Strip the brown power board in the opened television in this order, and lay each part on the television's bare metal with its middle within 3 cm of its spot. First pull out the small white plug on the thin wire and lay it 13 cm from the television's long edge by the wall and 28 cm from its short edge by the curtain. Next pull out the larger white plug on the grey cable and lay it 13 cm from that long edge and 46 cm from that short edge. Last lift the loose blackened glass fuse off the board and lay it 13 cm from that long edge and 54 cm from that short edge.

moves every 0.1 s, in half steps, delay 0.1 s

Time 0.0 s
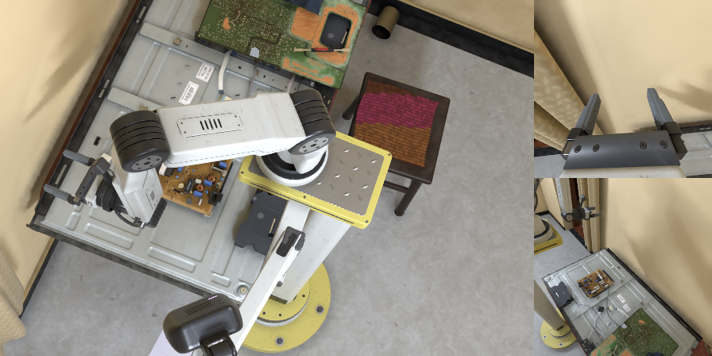C568 R453888394409510539539498592068

hold
R508506510498508494500
R522516524496522486500
R540528540490542480500
R554540554482562474500
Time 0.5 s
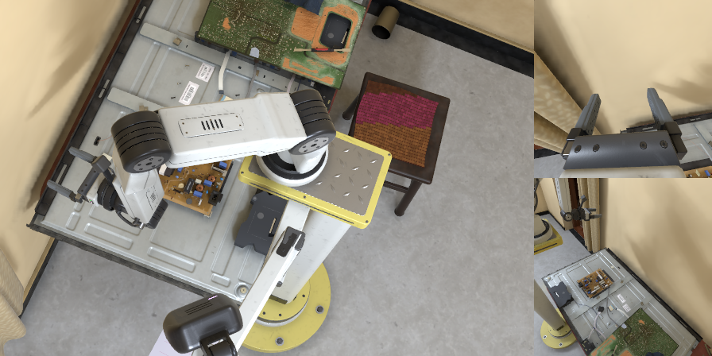C568 R456890398414516549549497587068

R562544560470578476500
R566544556458588482500
R564542550452592492500
R558538542450594500500
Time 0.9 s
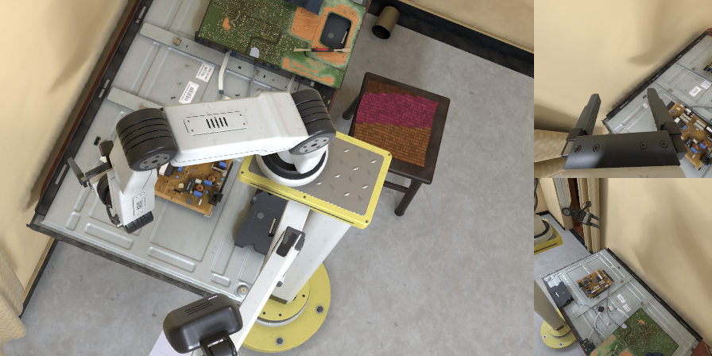C568 R469899410457543579588503546068

R554536536450594506500
R550534530452592510500
R548532526454594514500
R544528524458596518500
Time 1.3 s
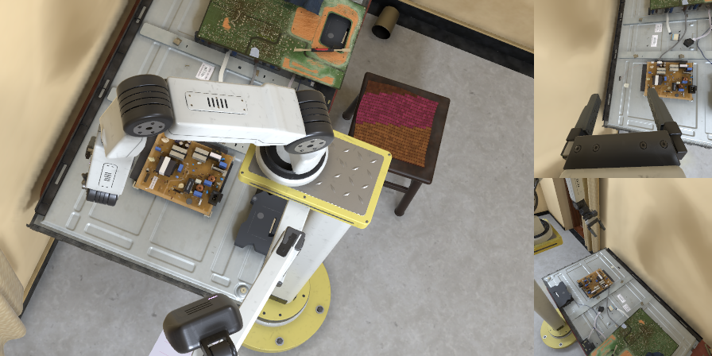C568 R480907417507571570597513478068

R542528522464596518500
R540528520468598518500
R538526518472600518500
R536524518476600516500
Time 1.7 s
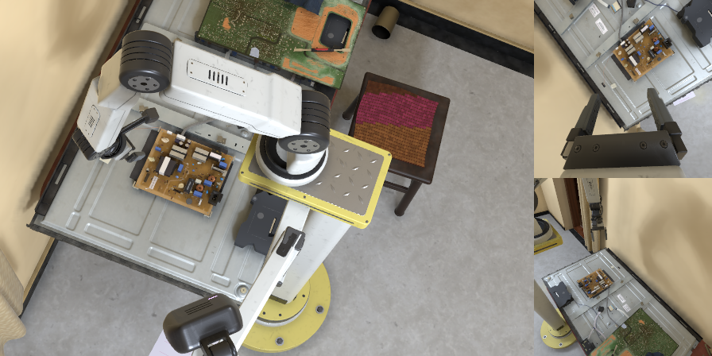C568 R488913422534588533556510417068

R534524518480602512470
R532524520482604510500
R530524520484604506500
R528524518484602502500
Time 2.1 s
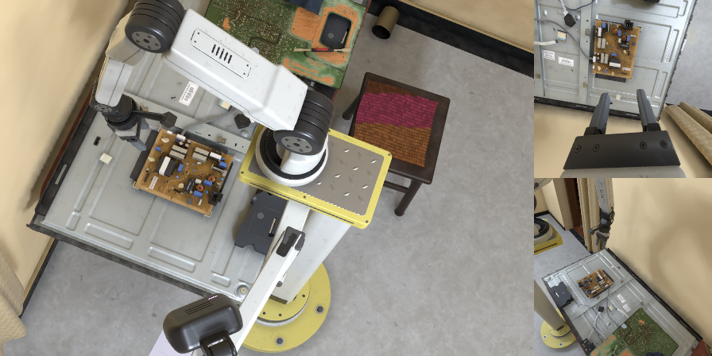C568 R495918426535593493484498401038

R524526518484602498500
R522526520482604496500
R520526520478604496500
R518526520476602494500
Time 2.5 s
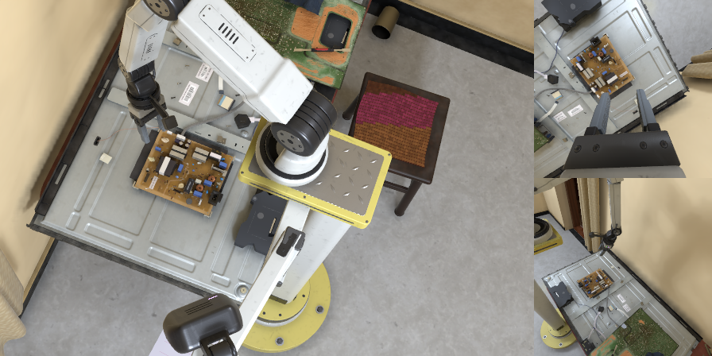C568 R500923431518590460421489440038

R514526520474600494500
R512528522472600496500
R512530524470600498500
R510530526468600498500
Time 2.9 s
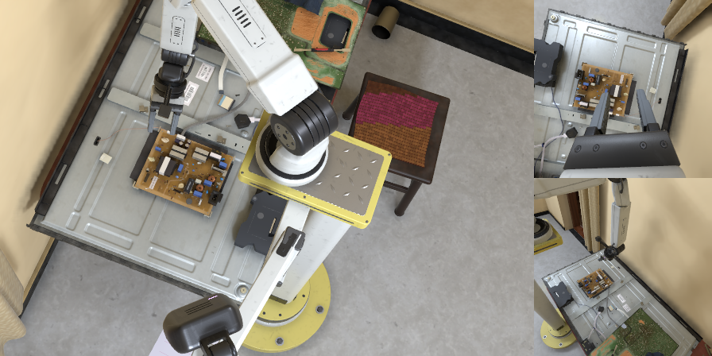C568 R503929435483579442401488512038

R508532528468600500500
R508536532468600502500
R510540534470600506500
R510544536474602506500
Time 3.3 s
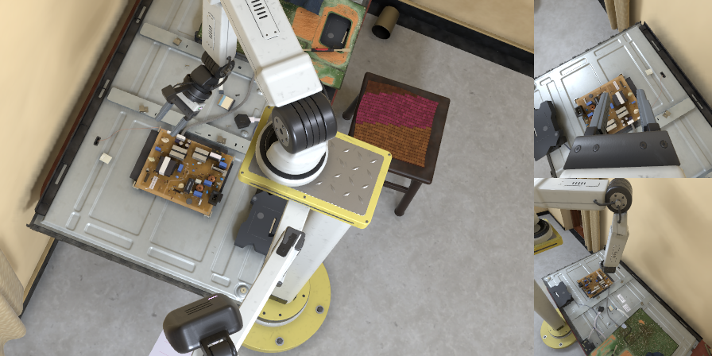C568 R505936441442566452436499576038

R512552538480600506500
R512562542486594504500
R512572542494588502500
R512580540506576500500
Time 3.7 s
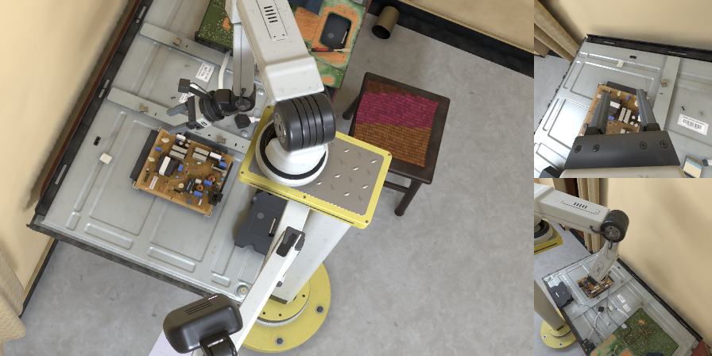C568 R507948449419559494500510599038

R510584536516564496500
R506570524516540498500
R502552514512518500500
R500528508506506500500
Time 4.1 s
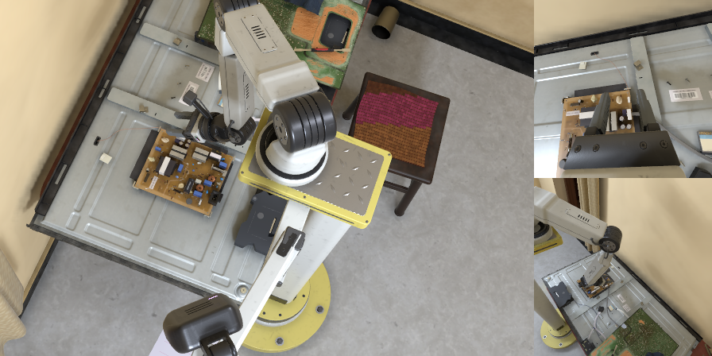C568 R509964456424558530538502592038

hold
R498500500
hold
R498502500500500500474
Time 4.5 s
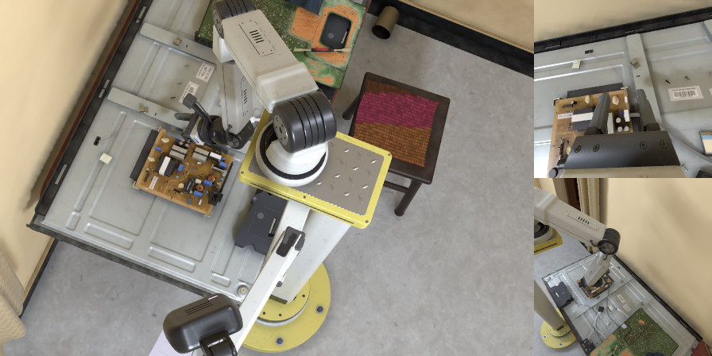C568 R509966456425557532539500592038

R498518502
R496534502502502502500
R496544502
R496544502500502502500
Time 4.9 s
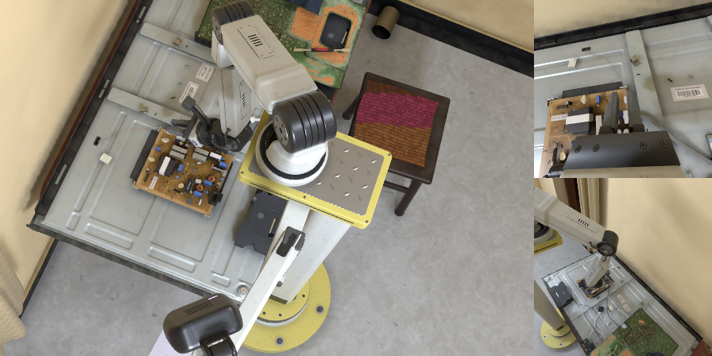C568 R508971457424556533540500592012

R498534502
R500524500
R500516502
R500510500
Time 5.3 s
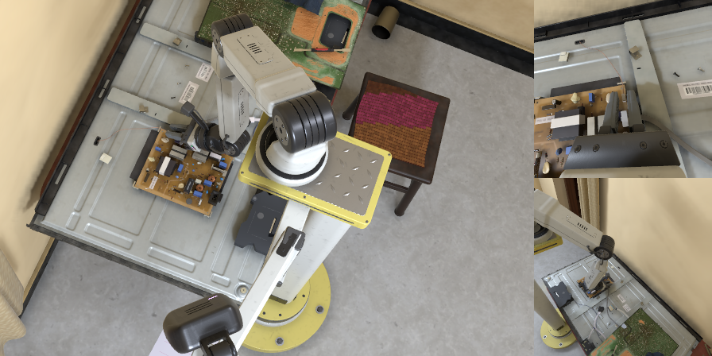C568 R508978457424556534541500591012

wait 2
R500500500
hold
R500500500500500500488
hold
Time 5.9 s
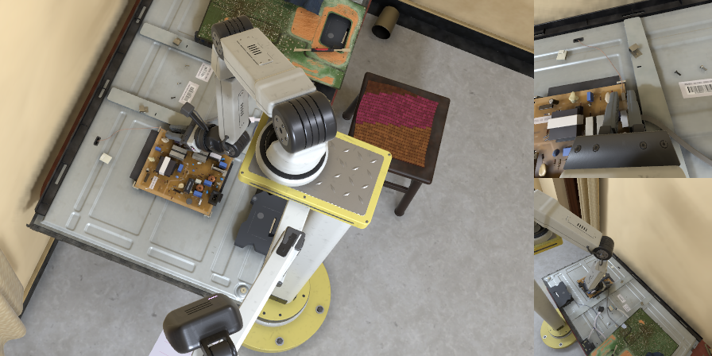C568 R508979457424556534541500591012

hold
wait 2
R500500500502500502500
R500498500502500506500
R500496500504500508500
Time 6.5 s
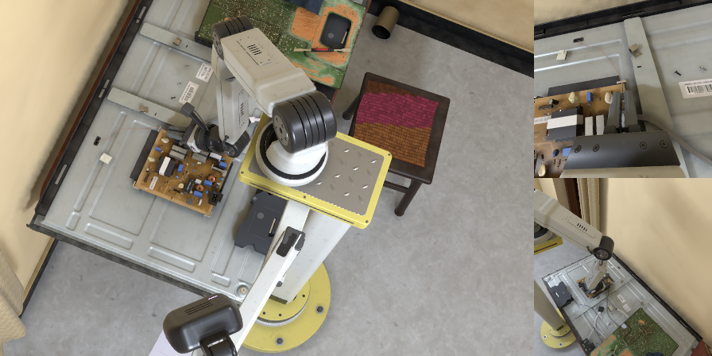C568 R508978457424556534541500591003

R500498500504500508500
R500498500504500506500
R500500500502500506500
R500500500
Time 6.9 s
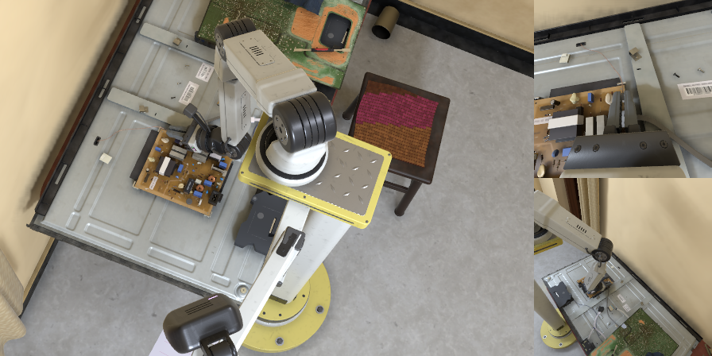C568 R508978457422551535541500591003

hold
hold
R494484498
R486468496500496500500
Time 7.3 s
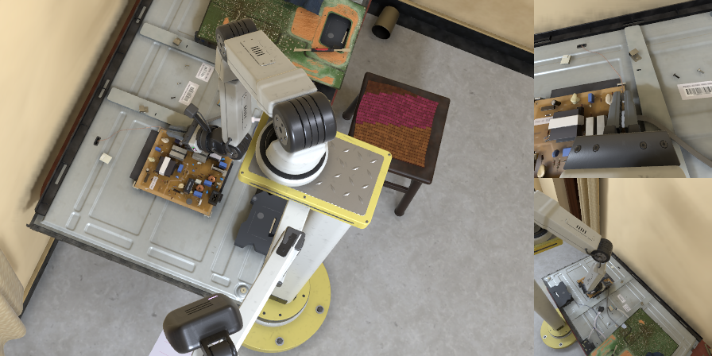C568 R508977457421550535541500591003

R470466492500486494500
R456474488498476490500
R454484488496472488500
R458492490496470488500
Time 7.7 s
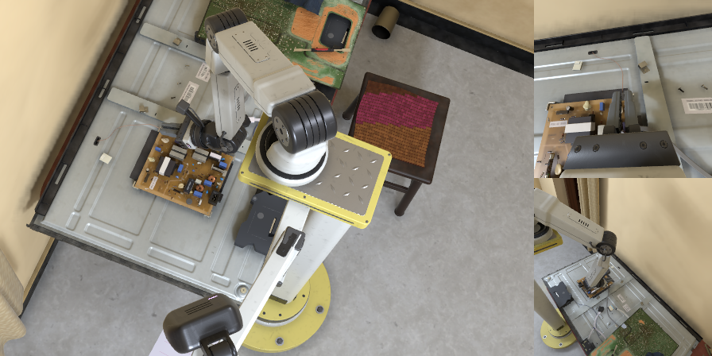C568 R502971455420553528532499595005

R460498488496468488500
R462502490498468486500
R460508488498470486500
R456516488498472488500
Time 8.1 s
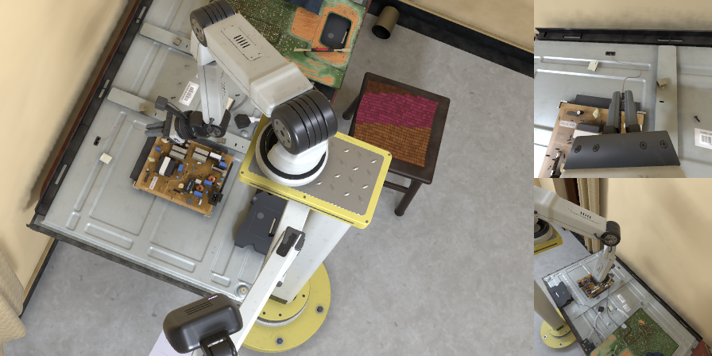C568 R494970453421561508510500599005

R458532488500478490500
R464544490500486494500
R478544492
R490534498
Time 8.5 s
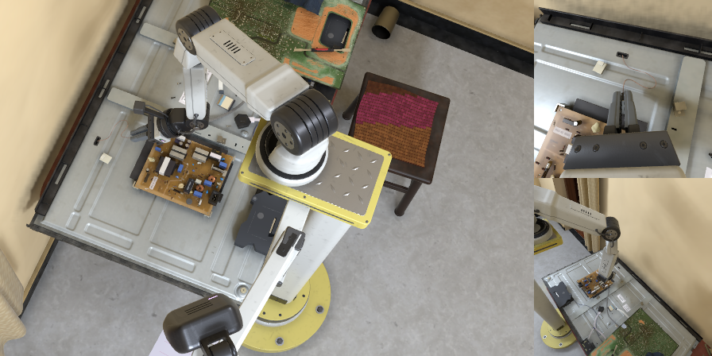C568 R485977450426567495494500600003

R498522500500500500500
R500512500
R500506500
hold
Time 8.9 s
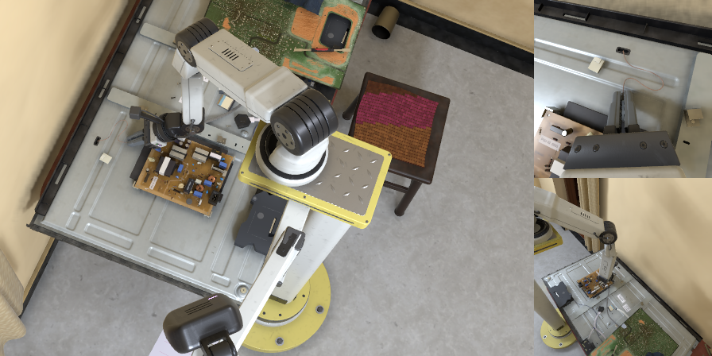C568 R484982450426567495493500600003

hold
hold
R500500500500500500511
hold
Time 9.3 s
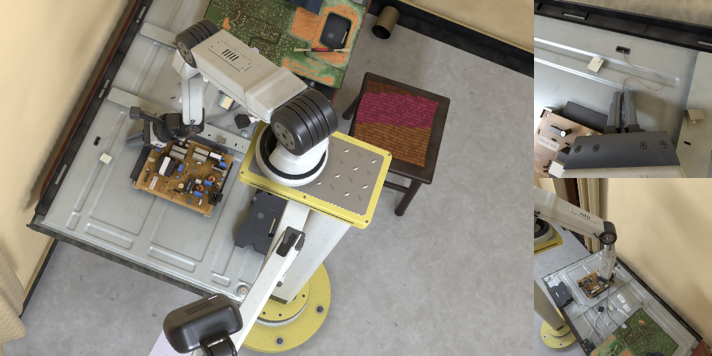C568 R484982450426567495493500600006

hold
hold
hold
hold
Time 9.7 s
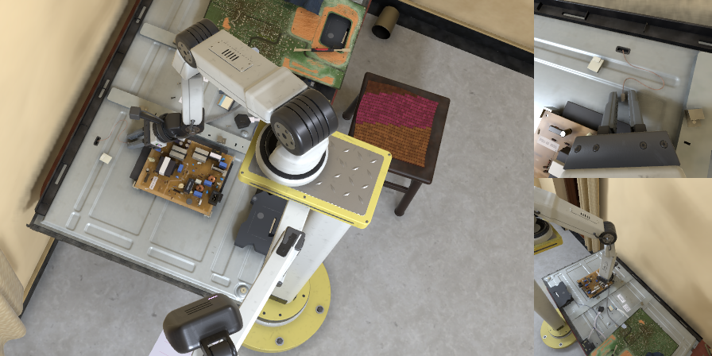C568 R484982450426567495493500600014

R502480500
R508460500500502500500
R524446504500512504500
R540446508500522508500
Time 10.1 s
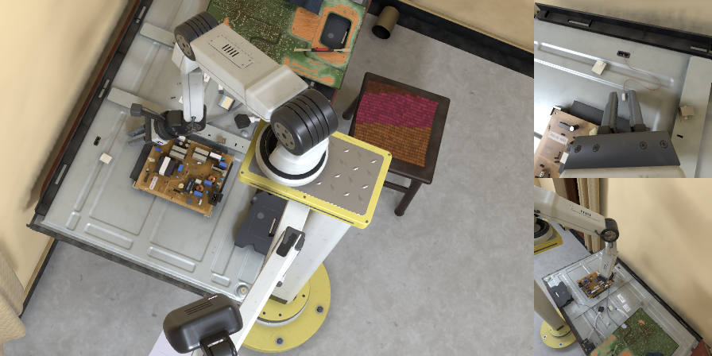C568 R485977450425567496494500600014

R548462508502528512500
R550480508502530514500
R552492508502532514500
R552498508502532514500
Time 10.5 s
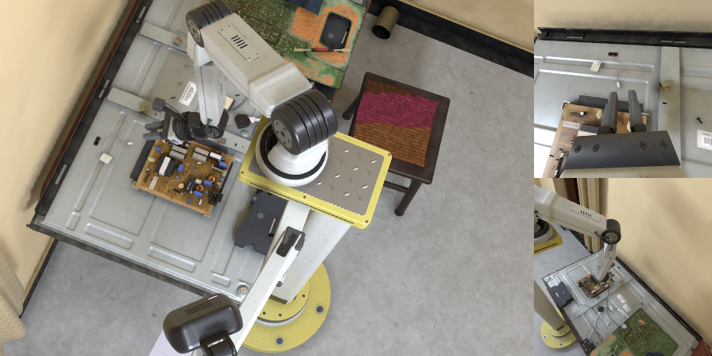C568 R495970452421560512515500599014

R558502508504532512500
R562504508504530512500
R558508510502520508500
R546512508
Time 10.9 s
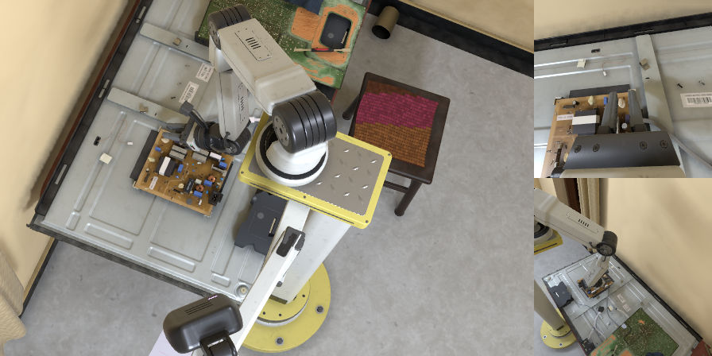C568 R507970454420552531536500593014

R526508504500502500500
hold
hold
hold
R502514500
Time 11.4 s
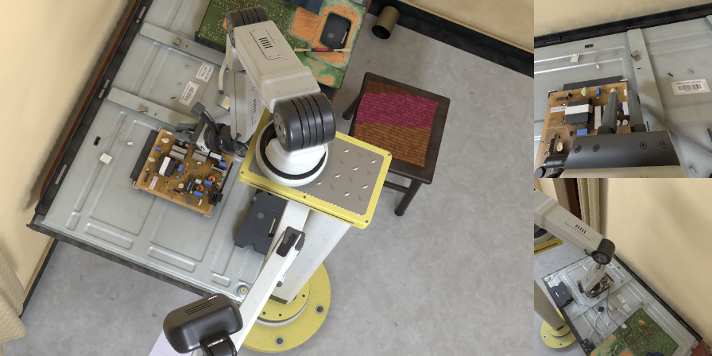C568 R512971455421552533538500592014

R502526500
R502526500
R500520500
R500514500
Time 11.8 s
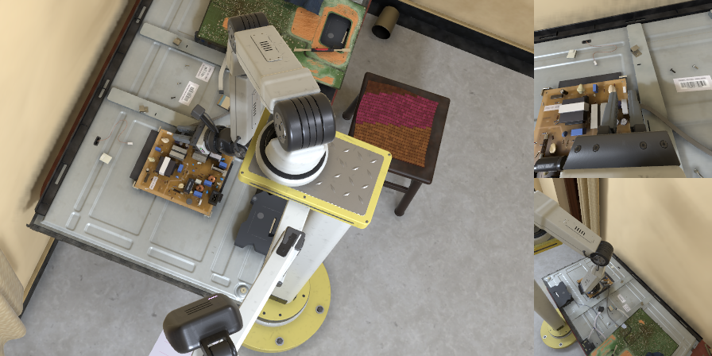C568 R512975455421552533538500592014

R500510500
R500506500
hold
hold
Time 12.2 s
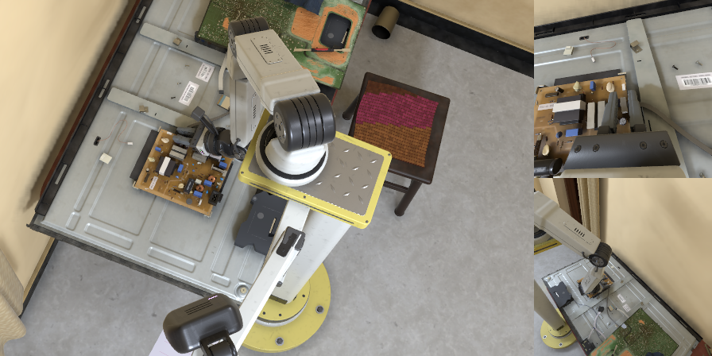C568 R512977455421552533538500592014

R500500500500500500485
hold
hold
hold
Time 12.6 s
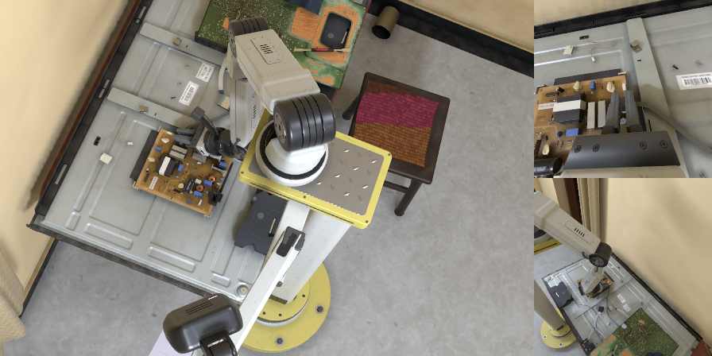C568 R512978455421552532538500593006

R500500500502500502500
R500498500502500506500
R500498500504500508500
R500498500506500510500
R500498500506500512500
R500500500504500510500
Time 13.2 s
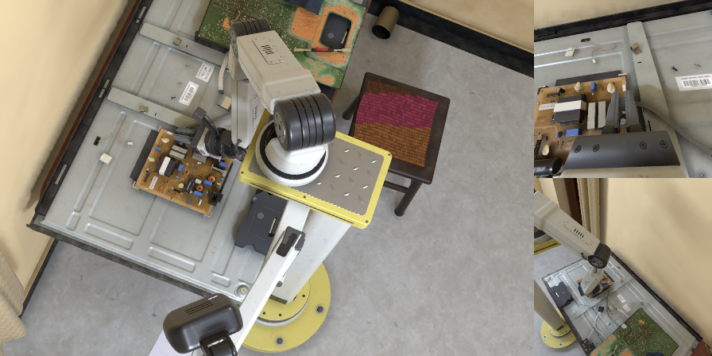C568 R512977455419549533538500592006

R500500500504500508500
hold
hold
hold
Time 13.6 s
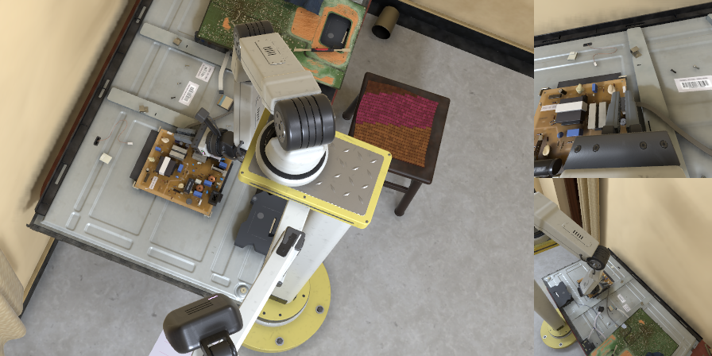C568 R512976455417545534538500592006

R500482500
R500458500
R500428504500502500500
R496410510500506498500
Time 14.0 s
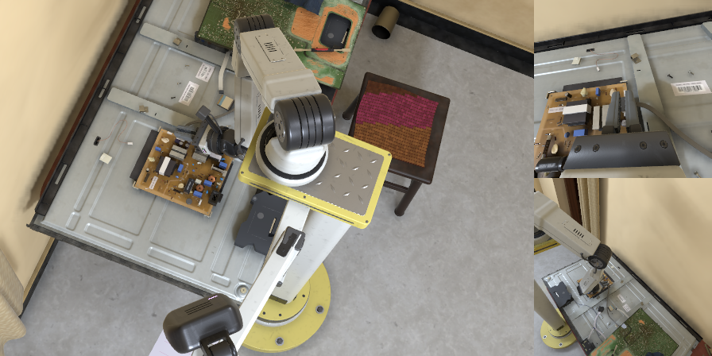C568 R513970455417544534538500592006

R490408530498510496500
R482418552496514494500
R474444576496516492500
R470470592494520490500
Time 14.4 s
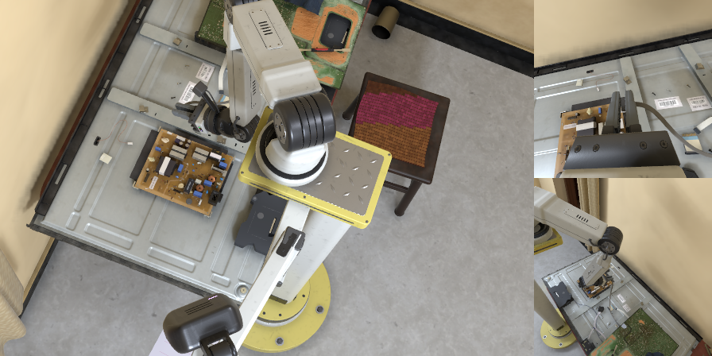C568 R510952463422548540546500589006

R468490600494522490500
R468502602494520490500
R470522596494518490500
R474542588494516492500
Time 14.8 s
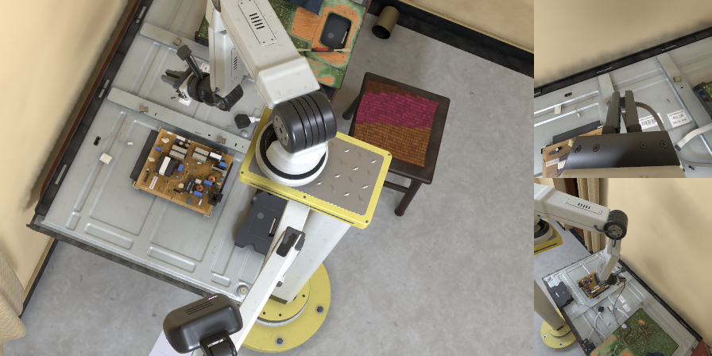C568 R503951484432555548558500581006

R480570562496512494500
R488590540498508496500
R496598516
R500592504
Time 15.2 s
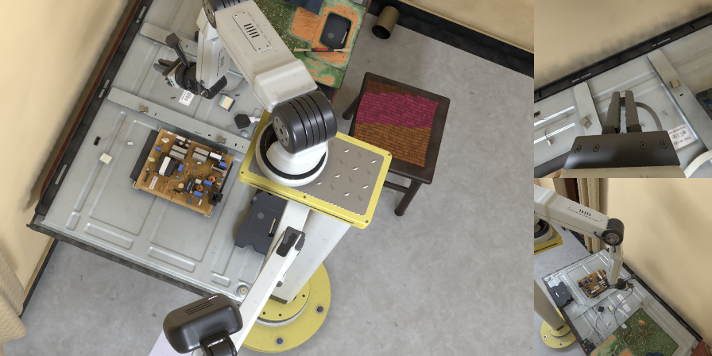C568 R499966496438559552564500577006

R502572498
R502548498
R500530500
R500518500
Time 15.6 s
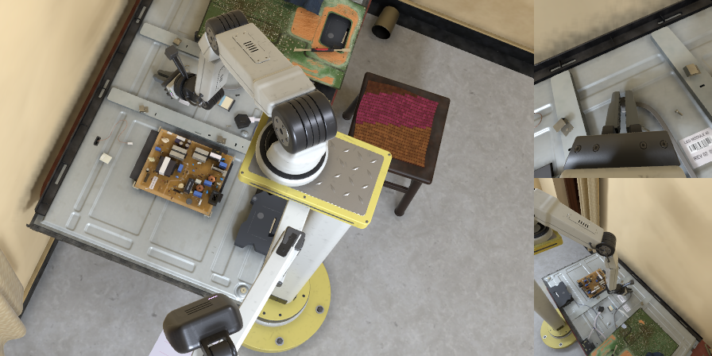C568 R499980496438559552564500577006

R500508500
hold
hold
R500500500500500500511
hold
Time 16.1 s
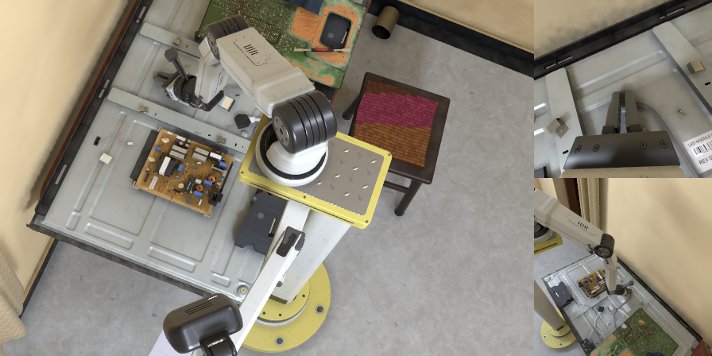C568 R499982496438559552564500577006

hold
hold
hold
hold
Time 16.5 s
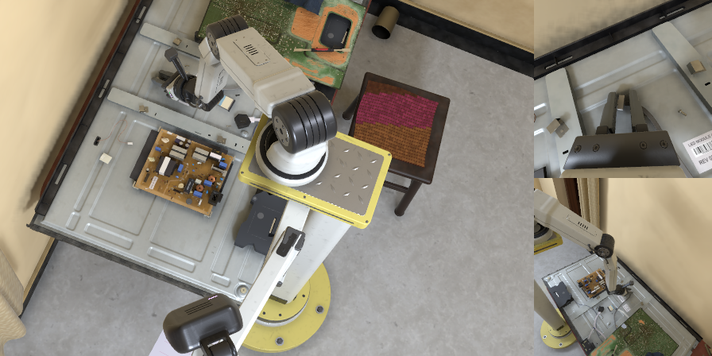C568 R499982496438559552564500577017

R502480498
R502456492
R502436476
R504432454500498500513
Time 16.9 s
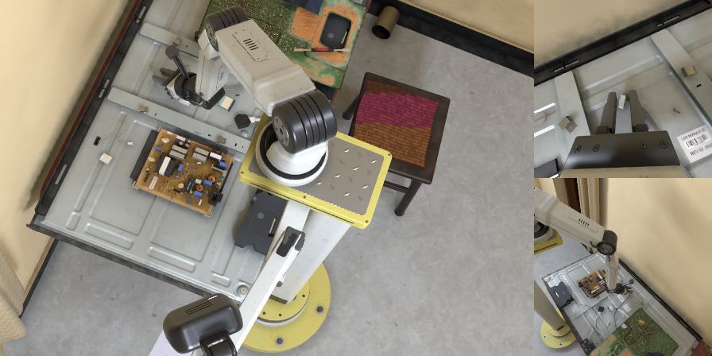C568 R499976494438559552564500577017

R510448428498492500500
R512470406498486498500
R512488396498482496500
R512498396496478496500
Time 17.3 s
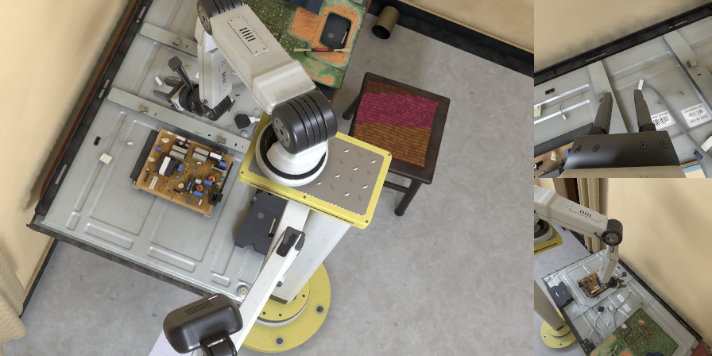C568 R502966478436560547559500581030

R514502394496474494500
R514502392496472494500
R512500392496472494500
R514500394496472494500
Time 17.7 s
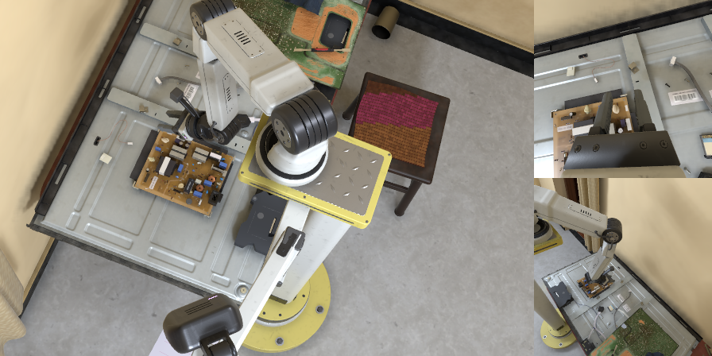C568 R505966456431564533543500590030

R514502394498474494500
R514502396498478494500
R512506400498486496500
R512512410498490498500
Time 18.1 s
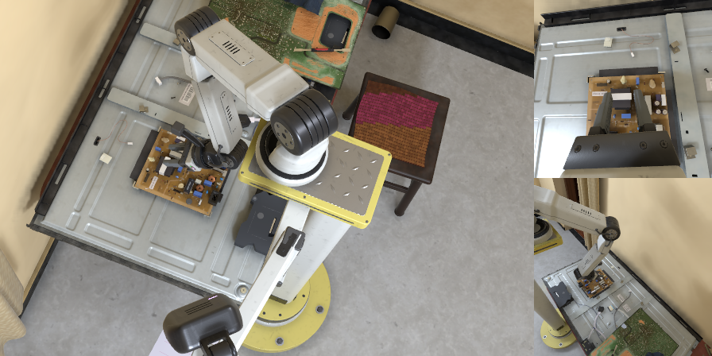C568 R508966434429568520527500596030

R510520428500492500500
R508524450500494500500
R504518472500496500500
hold
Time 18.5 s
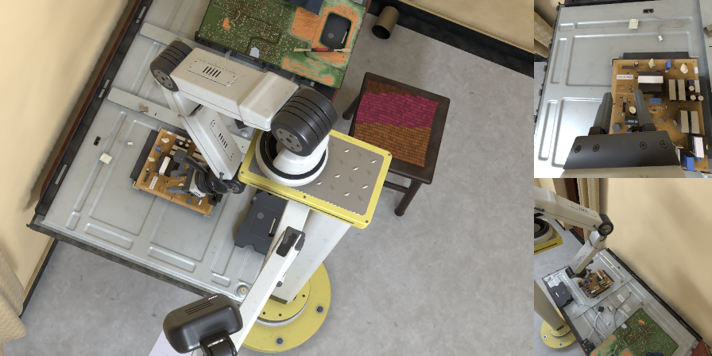C568 R510971420429568516522500598030

hold
hold
R500518500500500500491
R500536498
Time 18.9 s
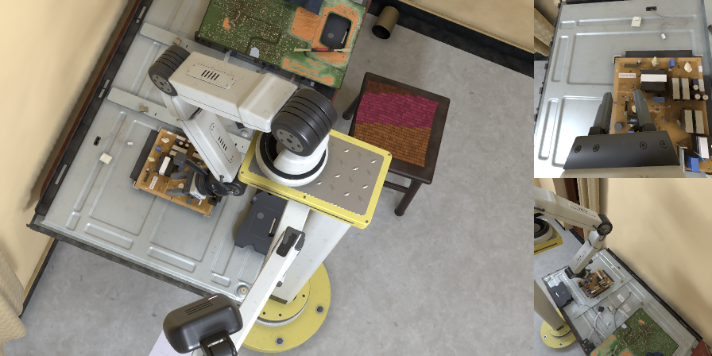C568 R510971419428568516521500598030

R500538498
R500530500
R500520500
R500512500
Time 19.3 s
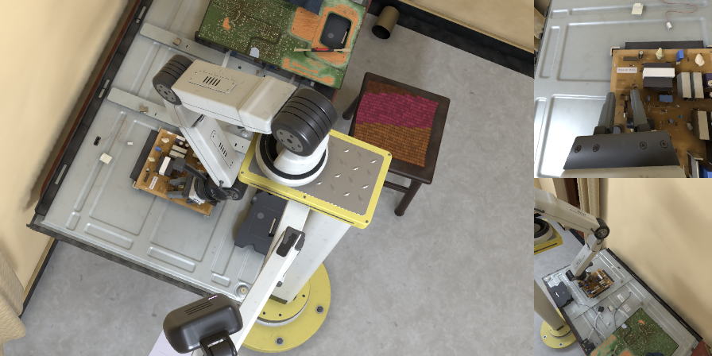C568 R510978419428568516521500598021

R500506500
hold
R500500500
hold
R500500500500500500485
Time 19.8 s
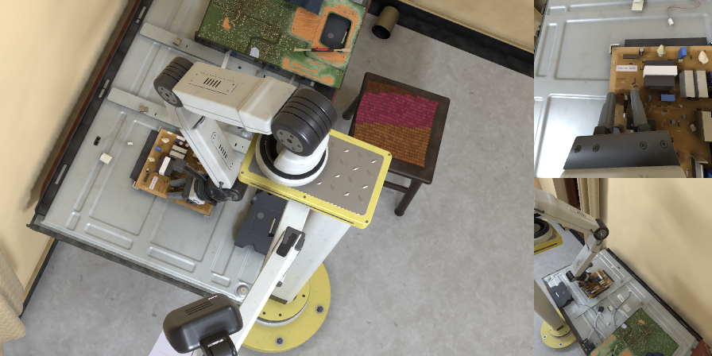C568 R510980419428568516521500598021

hold
hold
R500500500500500500497
hold
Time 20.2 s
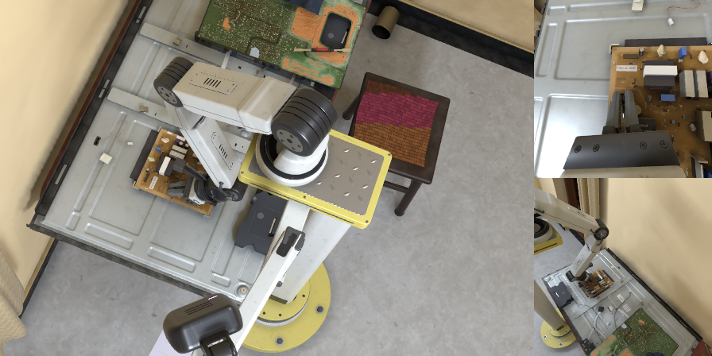C568 R510980419428568516521500598005

hold
R500496500500500500504
R500482502
R500466504
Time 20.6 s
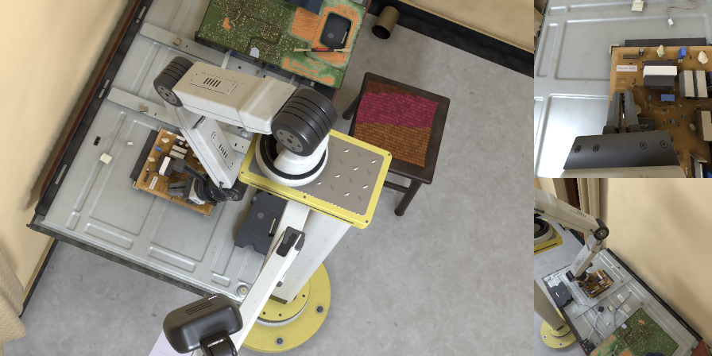C568 R510979419428568516521500598005

R500460508
R500464512
R500478510
hold
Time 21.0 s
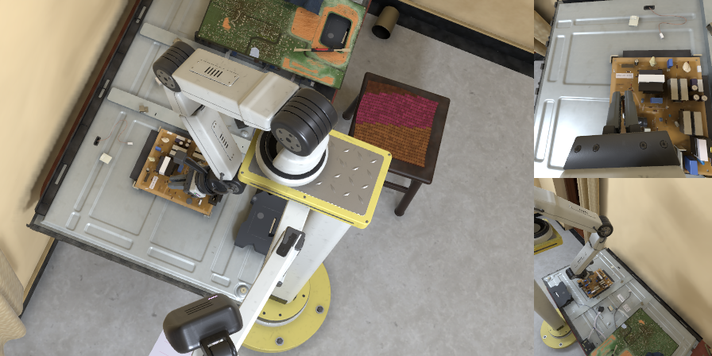C568 R510971421428568516521500598005

hold
hold
R498492518
R496484542
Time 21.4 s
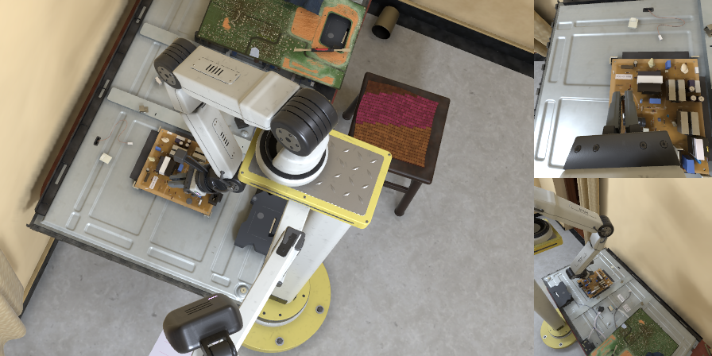C568 R510971421428568516521500598005

R496480572500502500500
R496482594500506500500
R496486606500512500500
R496492610500520500500
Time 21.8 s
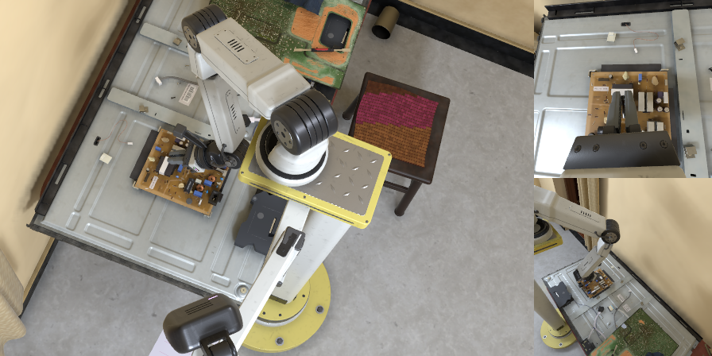C568 R509967438429568518524500597005

R496496612500528500500
R494498614500532500500
R496500612500536500500
R496500610500538500500
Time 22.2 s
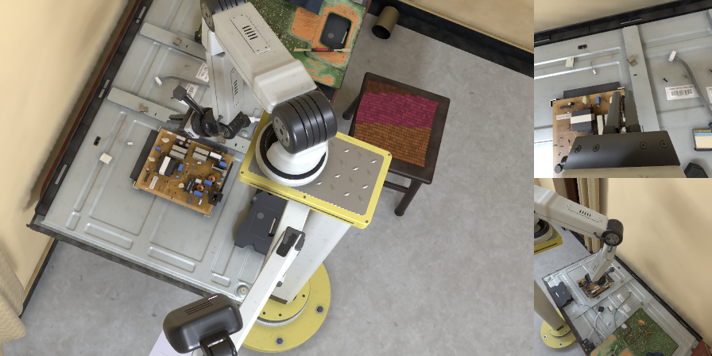C568 R508966461434568532543500590005

R496500608500536498500
R496500610500534498500
R496500610500530500500
R496500610500524500500
